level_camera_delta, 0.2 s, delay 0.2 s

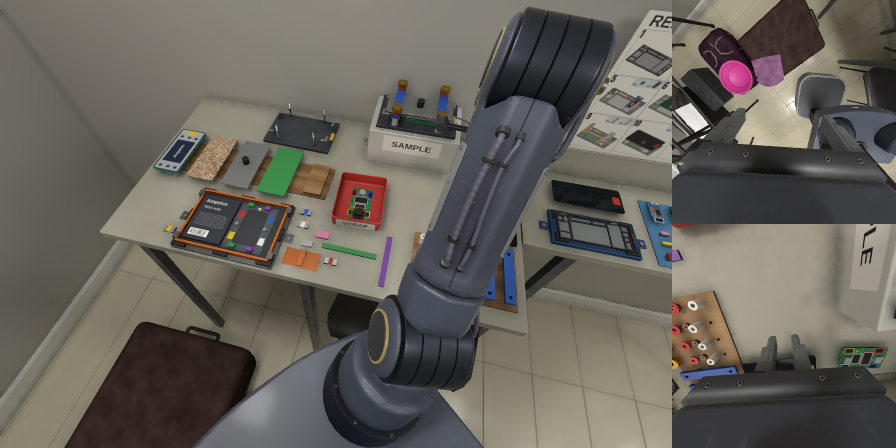R 300 591 525, 0 100 0, 30 0 95, 20. L -507 309 -65, 0 100 0, 81 0 59, 110. Base. Head -36 56. Camera 675, 0 83 56, 100 0 0

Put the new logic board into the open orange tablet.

R582500549501505500500
